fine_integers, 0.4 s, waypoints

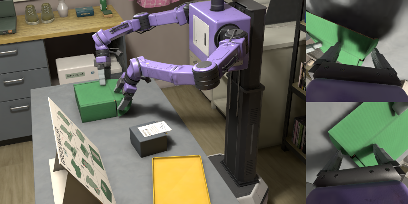R 582 -104 76, 7 38 -92, 37 85 38, 94. L 553 91 73, 40 -38 -84, 5 92 -39, 94. Base. Camera 807 1725 923, -21 -86 -47, -96 27 -5
58220,-10355,7613,-6048,-30089,-6231,9400,55301,9110,7337,-520,26749,-5592,9400,0,0,0

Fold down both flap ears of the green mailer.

58685,-10089,9610,-5985,-30712,-1493,9400,55226,8912,7943,326,26582,-1476,9400,-3,-1,6
